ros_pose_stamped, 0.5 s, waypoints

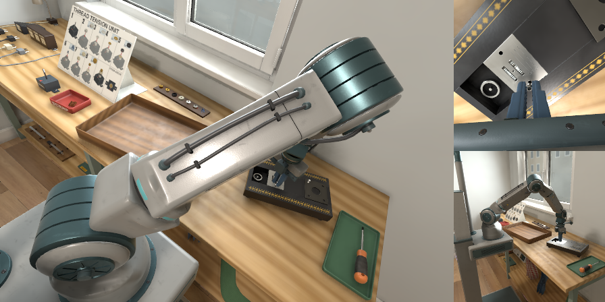R 569 -158 77, 0 0 -100, -28 -96 0, 7. Base. Camera 3 -196 662, 66 29 -69, 55 -81 18
pose: {position: {x: 0.5691, y: -0.1577, z: 0.0768}, orientation: {x: -0.990, y: 0.144, z: -0.001, w: 0.001}}
gripper: {position: 0.0074}
base: {forward: 0.0000, left: 0.0000, turn_left: 0.000}

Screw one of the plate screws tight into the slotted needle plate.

pose: {position: {x: 0.5694, y: -0.1588, z: 0.0664}, orientation: {x: -0.988, y: 0.153, z: -0.001, w: 0.001}}
gripper: {position: 0.0002}
